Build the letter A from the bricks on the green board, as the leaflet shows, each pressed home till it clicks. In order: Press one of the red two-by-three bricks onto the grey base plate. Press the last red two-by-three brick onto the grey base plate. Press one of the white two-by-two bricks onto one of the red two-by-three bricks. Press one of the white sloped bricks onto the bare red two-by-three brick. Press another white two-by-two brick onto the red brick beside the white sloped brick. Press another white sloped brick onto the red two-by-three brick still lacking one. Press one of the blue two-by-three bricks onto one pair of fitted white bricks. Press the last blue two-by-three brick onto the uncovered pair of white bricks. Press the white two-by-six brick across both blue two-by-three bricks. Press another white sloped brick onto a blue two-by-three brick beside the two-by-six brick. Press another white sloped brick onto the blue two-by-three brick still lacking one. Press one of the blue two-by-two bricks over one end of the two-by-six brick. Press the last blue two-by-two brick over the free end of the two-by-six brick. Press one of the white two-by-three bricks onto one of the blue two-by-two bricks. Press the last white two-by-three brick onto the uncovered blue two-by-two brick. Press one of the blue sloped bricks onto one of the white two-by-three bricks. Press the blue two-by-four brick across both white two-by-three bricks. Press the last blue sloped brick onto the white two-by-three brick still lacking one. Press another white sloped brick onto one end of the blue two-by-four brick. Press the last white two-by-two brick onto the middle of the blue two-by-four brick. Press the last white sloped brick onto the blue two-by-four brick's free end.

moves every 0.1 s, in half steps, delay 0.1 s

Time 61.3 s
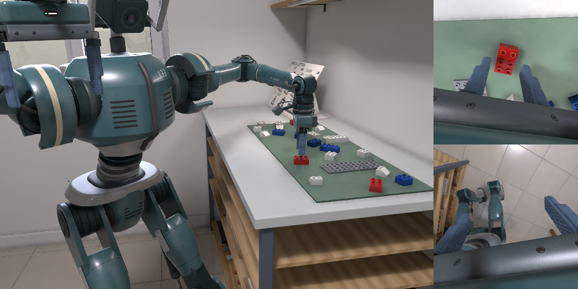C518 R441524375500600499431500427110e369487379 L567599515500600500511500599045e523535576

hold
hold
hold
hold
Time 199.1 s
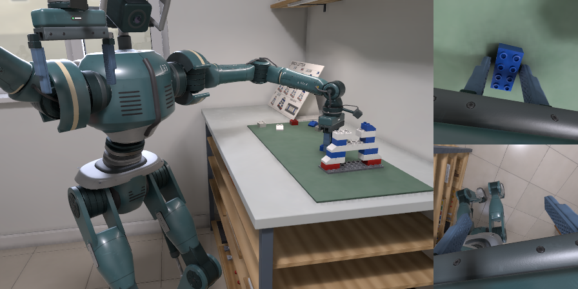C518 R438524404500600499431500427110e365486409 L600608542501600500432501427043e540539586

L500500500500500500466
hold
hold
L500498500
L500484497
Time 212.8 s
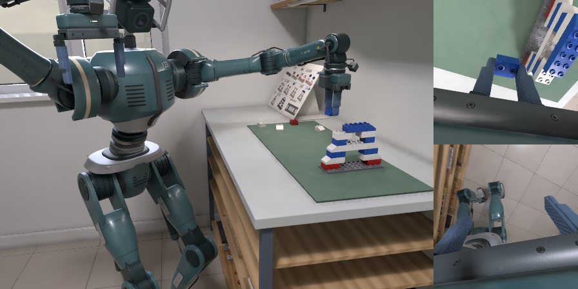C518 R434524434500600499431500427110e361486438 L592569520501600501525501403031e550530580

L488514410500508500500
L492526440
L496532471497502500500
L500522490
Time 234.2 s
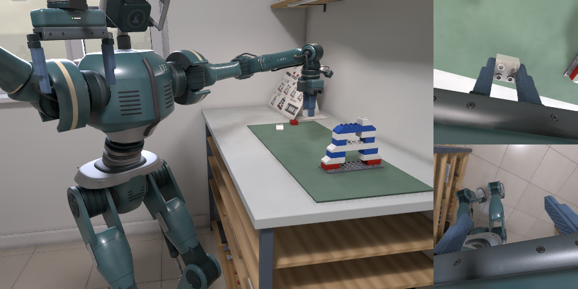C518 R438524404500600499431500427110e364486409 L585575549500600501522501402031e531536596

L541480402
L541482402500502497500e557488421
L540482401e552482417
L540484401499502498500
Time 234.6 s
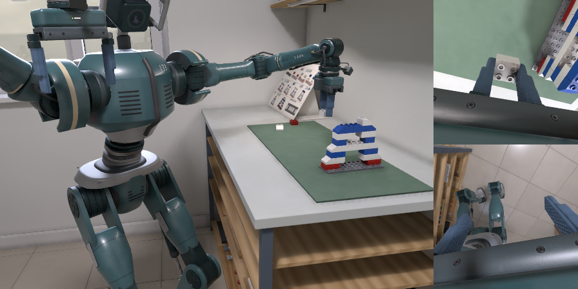C518 R438524404500600499431500427110e364486409 L593571527500600501521501402031e545533578

L540488403
L537492410500502500500
L528500432
L519508455
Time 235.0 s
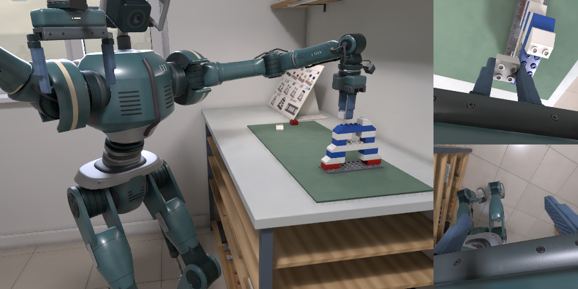C518 R438524404500600499431500427110e364486409 L601569508499600501520501402031e551531562

L509508479
hold
L500500500499500498500
hold
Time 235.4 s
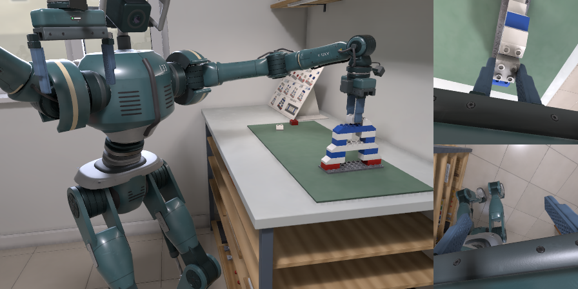C518 R438524404500600499431500427110e364486409 L603571502500600501520501402031e553531556

L500502500
L502508499500502500500
L504512499
L506510501
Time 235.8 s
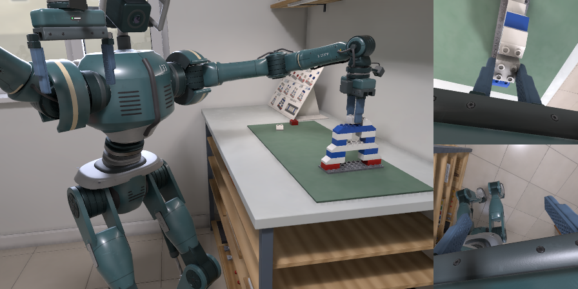C518 R438524404500600499431500427110e365486409 L603571502500600500519500402031e553531556

L506504501
hold
L503504498
L500504500
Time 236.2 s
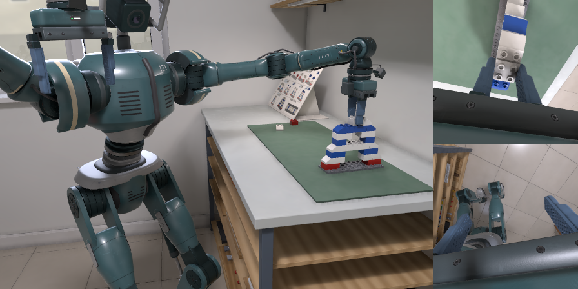C518 R437524404500600499431500427110e364486409 L604572502500600500519500402031e553532555

L498506501
L500514500
L500524500501502502500
L500526500502502503500
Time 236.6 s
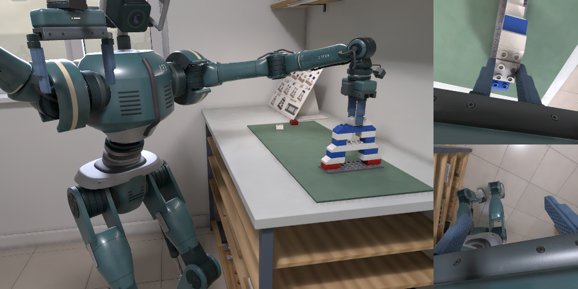C518 R437524404500600499431500427110e365486409 L604573502501600500519500402031e553532555

L500522500503500505500
L500514500502500503500
L500504500502500499500
L500502500
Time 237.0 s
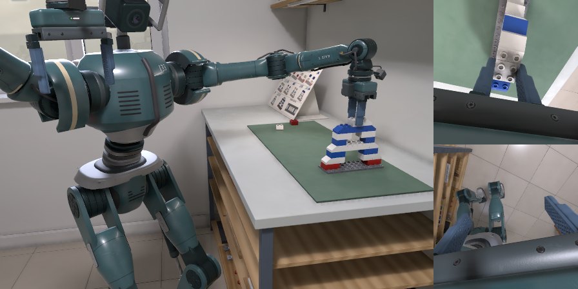C518 R437524404500600499431500427110e364486409 L604573502500600500519500402031e553532555

hold
hold
L500502500502500499514
hold
hold
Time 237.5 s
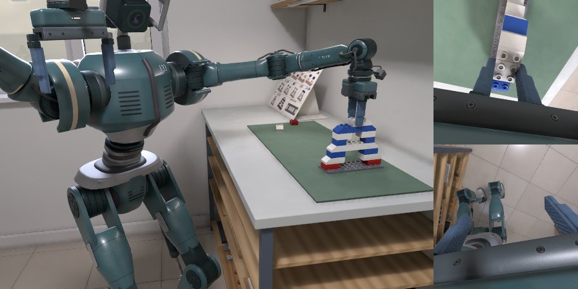C518 R437524404500600499431500427110e365486409 L604573502500600500519500402033e553532555

hold
L500490500
L498476501
L497454507500498500500
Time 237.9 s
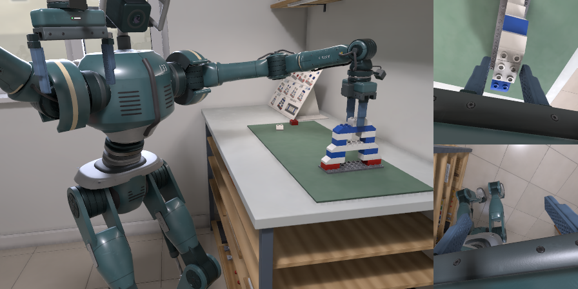C518 R438524404500600499431500427110e364486409 L604572502500600501519501402045e553531555

L494434519500494500500
L487444544500488500500
L478476572500480500500
L471506591498472501500
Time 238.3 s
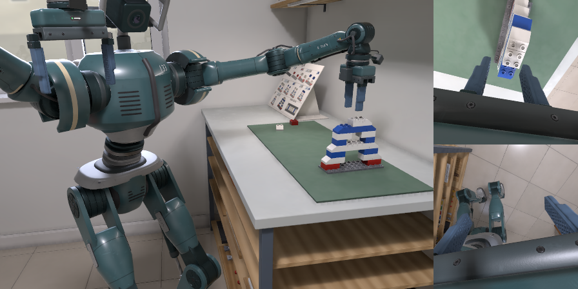C518 R437524404500600499431500427110e365486409 L602561509500600501525501403045e551529562

L469524595498470501500
L471532594500472500500
L471534591501472502500
L470534592501472502500
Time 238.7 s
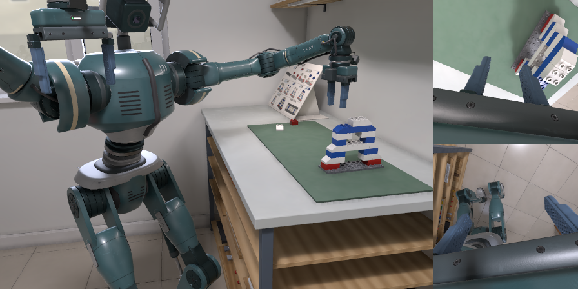C518 R438524404500600499431500427110e365486409 L596565527501600500544500410045e545532578

L470532592500472500500
L470532592498472501500
L470532592500472503500
L473532593501472502500
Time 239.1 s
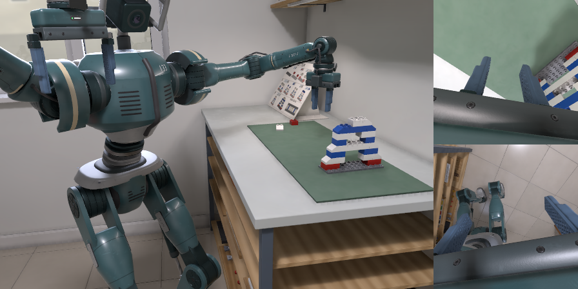C518 R437524404500600499431500427110e365486409 L589573550500600500564500423045e530536597

Re502500499 L471532591500472500500e440512550
L471532591500472500500e438514544
L471532591500472500500e437514539
L471534594500472500500
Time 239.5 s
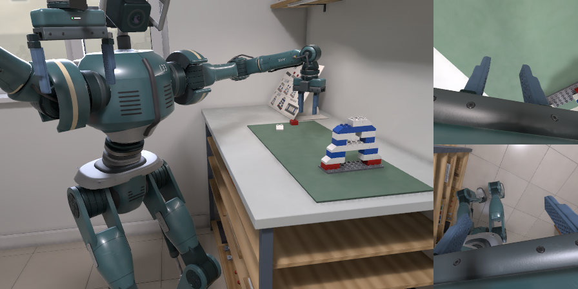C518 R438524404500600499431500427110e365486409 L584579569500600500578500437045e519538605

L470534592501474502500
L471532591501474502500
L471532591500472500500
L471532594500470500500e451508517
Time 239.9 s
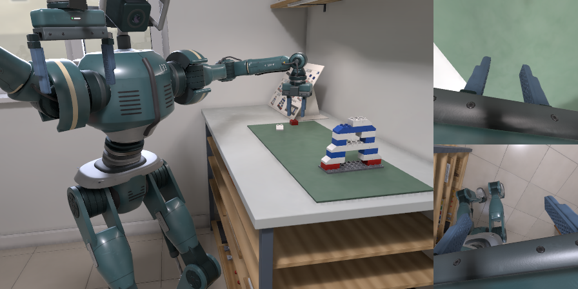C518 R437524404500600499431500427110e364486409 L578586589500600501589500454045e506539612

L471532591500472500500e458514513
L472532588500474500500
L474534587500474500500
L478536569500478500500
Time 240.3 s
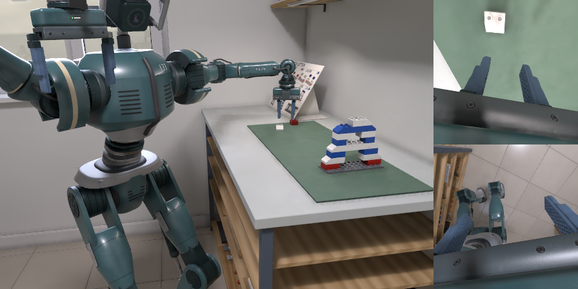C518 R438524404500600499431500427110e364486409 L571593610500600500597500475045e496541615

L487534544500486500500
L495524521
L499510508503498500500
L498502501
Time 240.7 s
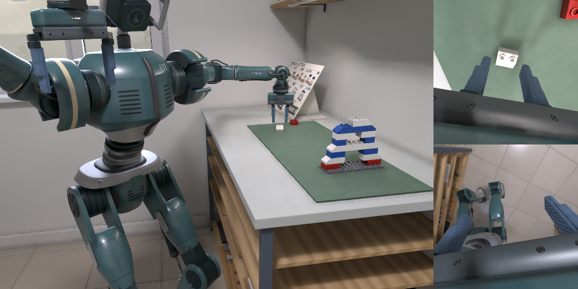C518 R438524404500600499431500427110e364486409 L568600621500600500599500486045e493542616

L499500498500500500500
hold
L502510499
L504526495e506512498
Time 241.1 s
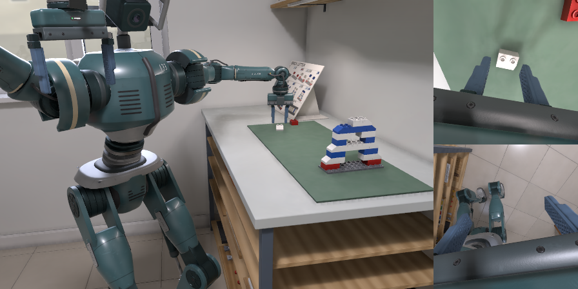C518 R438524404500600499431500427110e364486409 L568600621500600500599500486045e493542616

L504532495e506514498
L500528497e502512499
L499518498e500504500
hold
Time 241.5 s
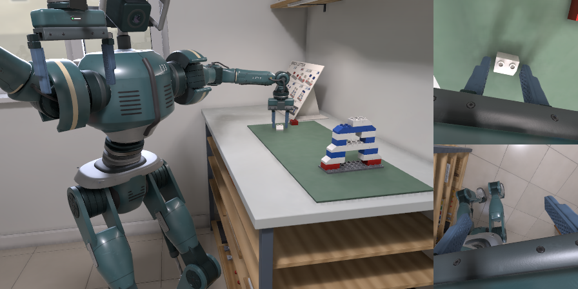C518 R438524404500600499431500427110e364486409 L568606620499600500599501486045e494544616

hold
L500500500
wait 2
L500500500500498500460
L500500500500498500460
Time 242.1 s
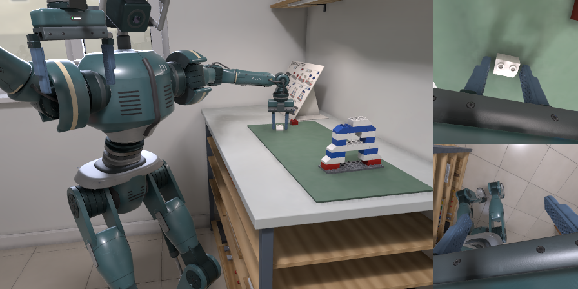C518 R438524404500600499431500427110e364486409 L568607620500600500599500487042e494544616

L500500500500500500460
L500500500500502500467
hold
hold
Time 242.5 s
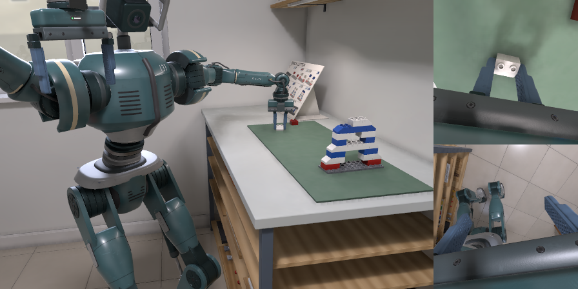C518 R438524404500600499431500427110e364486409 L568607620500600500599500486031e494544616

L502498499
L502488489500502500500
L504476475500506500500
L513466452500514500500
L516462430500522500500e519496496
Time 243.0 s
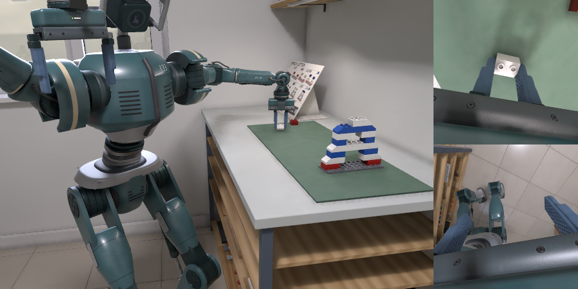C518 R437524404500600499431500427110e364486409 L569603616500600501599500483031e495542616

L520460415500526500500e525494494
L521458409500528500500e533494491
L521460405500530500500e542496487
L522460403500530500500
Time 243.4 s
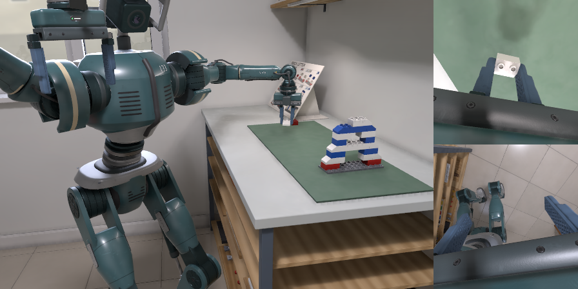C518 R438524404500600499431500427110e365486409 L573596600500600501594501466031e499542615

L523462405500528500500
L522464406498528501500
L523462405498530501500
L523462405500530500500
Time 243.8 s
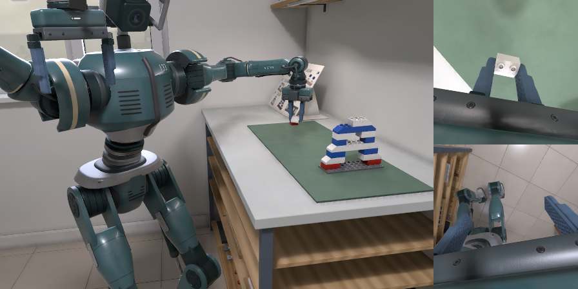C518 R438524404500600499431500427110e364486409 L578587578500600501584501446031e510539611

L523462405500528500500
L523462405499528498500
L522464406499528498500
L521464405500528500500
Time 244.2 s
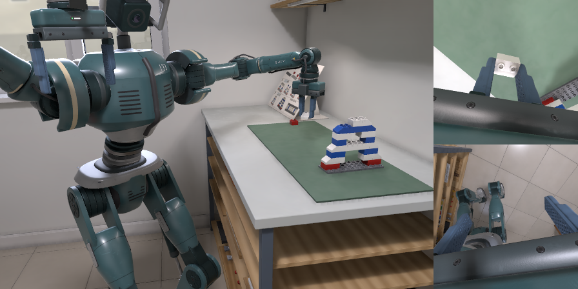C518 R438524404500600499431500427110e364486409 L583578554500600501568500427031e527536599

L522462403500530500500
L523462405500530500500
L523464405500528500500
L525464404499528498500e551478423
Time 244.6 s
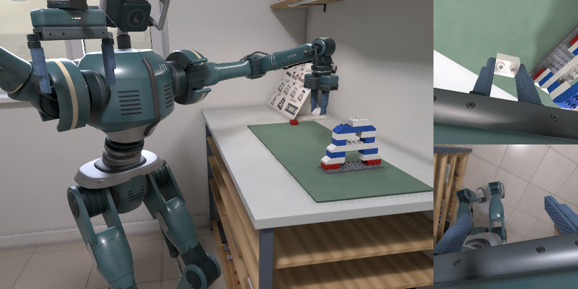C518 R438524404500600499431500427110e364486409 L587571535499600501552501415031e538534589

L524468402499530498500
L524474402499530498500
L522494406500528500500
L520514415500526500500
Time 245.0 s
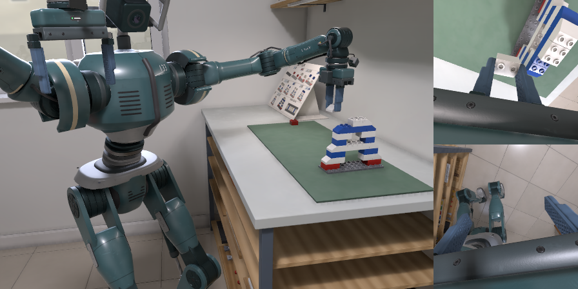C518 R437524404500600499431500427110e364486409 L592564514500600500531500405031e548530571

L514530444499516498500
L507536475499506498500
L502524496499502498500
L500508500
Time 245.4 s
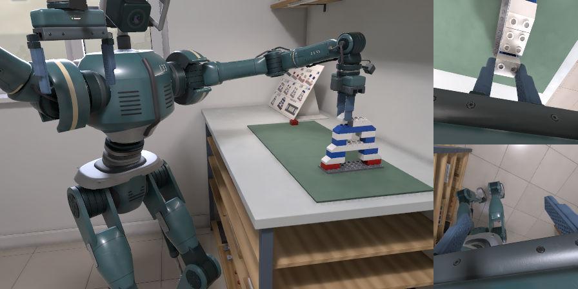C518 R438524404500600499431500427110e364486409 L595570501500600501519501402031e552530560

hold
hold
L502506499
L504512499
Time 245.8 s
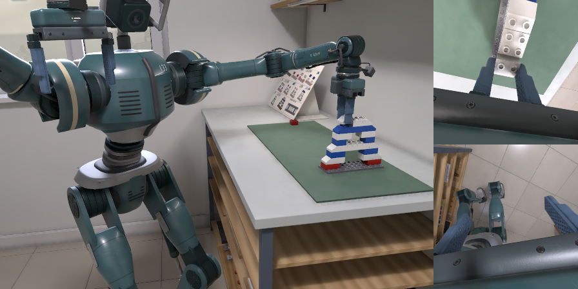C518 R438524404500600499431500427110e364486409 L595571500500600500518500402031e551531560

L506510501
hold
L504502499
L503502498
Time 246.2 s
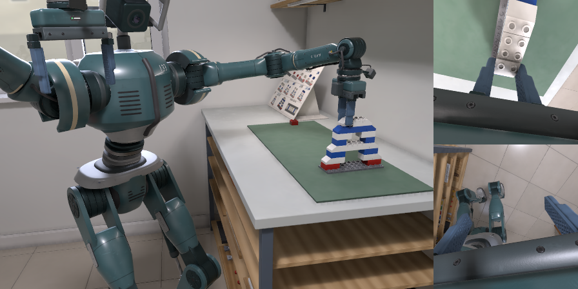C518 R437524404500600499431500427110e364486409 L596572500500600500518500402031e552531560

L500502497
L497504500500500500500
L498514501501500502500
L500522500
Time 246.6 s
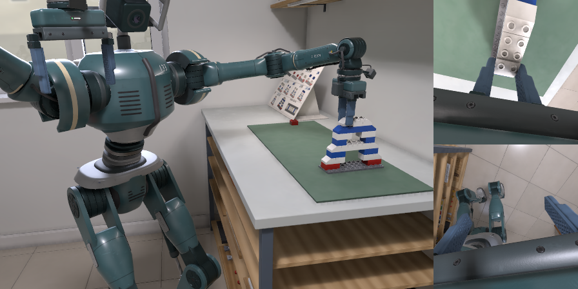C518 R437524404500600499431500427110e365486409 L596573500500600500519500402031e552531560

L500522500502500503500
L500520500
L500512500
L500502500499500498500
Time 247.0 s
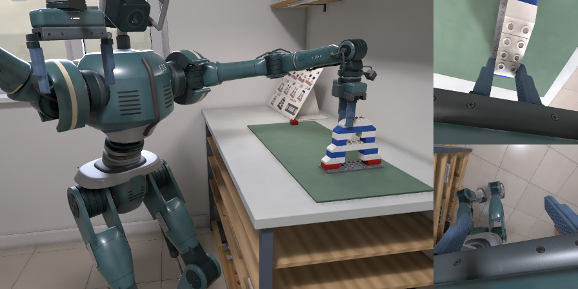C518 R437524404500600499431500427110e364486409 L596573500499600501519501402031e552531559

L498500501
hold
L500500500
hold
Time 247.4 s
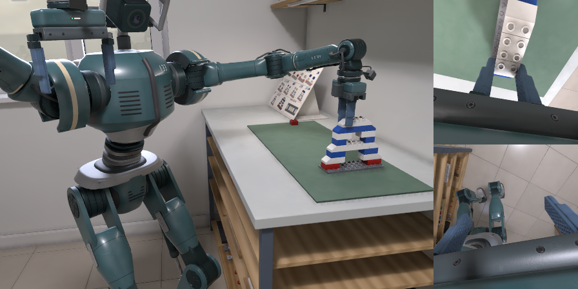C518 R437524404500600499431500427110e365486409 L596573500500600501519501402031e552532560

L500500500500500500519
hold
hold
hold
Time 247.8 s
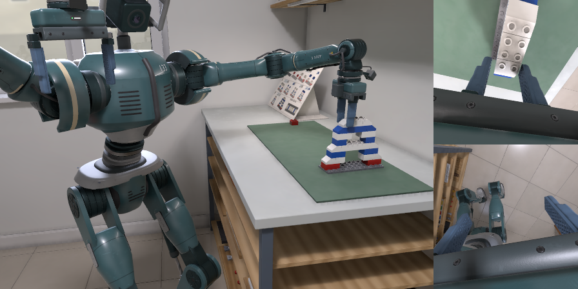C518 R438524404500600499431500427110e364486409 L596573500500600501519501402047e552532560

L500498500
L494488499
L487476499
L467466501
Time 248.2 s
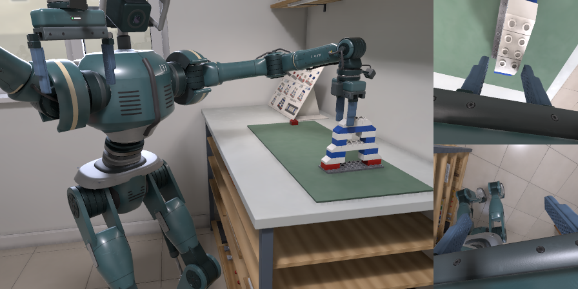C518 R438524404500600499431500427110e364486409 L595571500500600500519500402050e552531560

L446460504
L433458506
L426458503500500500500
L426462503
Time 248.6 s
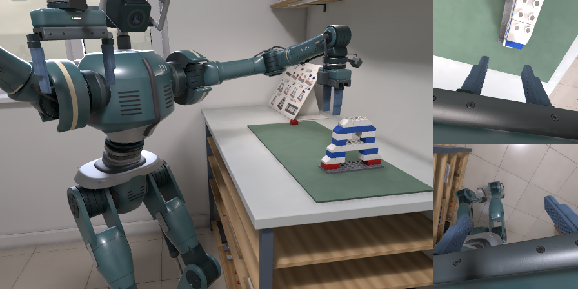C518 R438524404500600499431500427110e364486409 L583562501500600500519500402050e550530564

L431468502e491488521
L448488503
L467504501
L486508500
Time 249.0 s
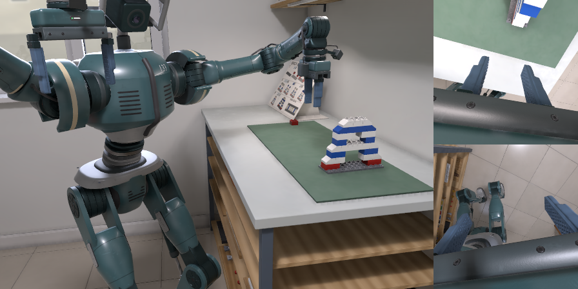C518 R437524404500600499431500427110e365486409 L570557502501600500519500402050e548528569

hold
hold
hold
hold
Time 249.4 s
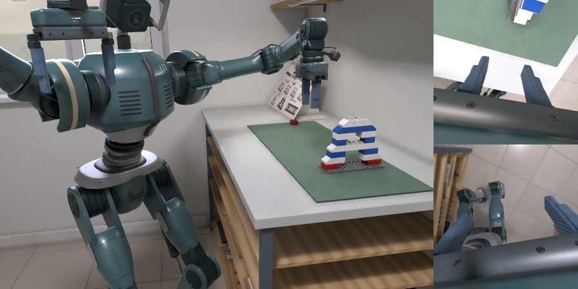C518 R438524404500600499431500427110e365486409 L569558502500600500519500402050e548528570

hold
hold
hold
hold
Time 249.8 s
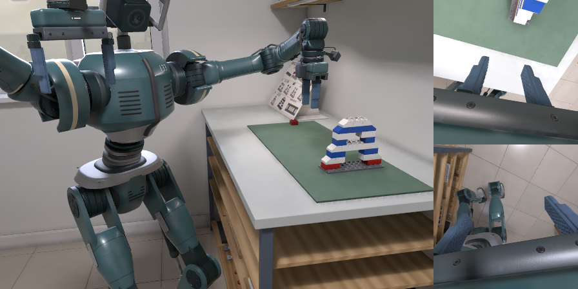C518 R438524404500600499431500427110e364486409 L569558502500600500519500402050e548528570

done
